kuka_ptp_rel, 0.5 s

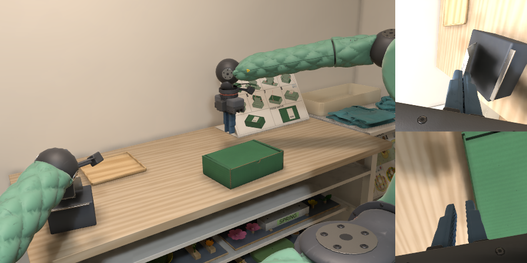R joints 116 30 -114 87 -68 81 -43, 868 -115 127, 2 0 -100, -100 -6 -2, 15. L joints 86 87 -78 123 63 -43 -55, 745 482 155, 85 -19 -50, -49 11 -87, 0. Torso joints 470. Base. Camera -189 614 566, 82 -46 -33, -51 -86 -5

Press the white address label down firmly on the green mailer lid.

R: PTP_REL {A1 -0.19, A2 0.01, A3 -0.10, A4 0.12, A5 -0.17, A6 -0.25, A7 0.09}
L: PTP_REL {A1 0.70, A2 -0.37, A3 0.58, A4 -0.40, A5 1.18, A6 -0.97, A7 -0.73}
SET_torso({t1 3.9})
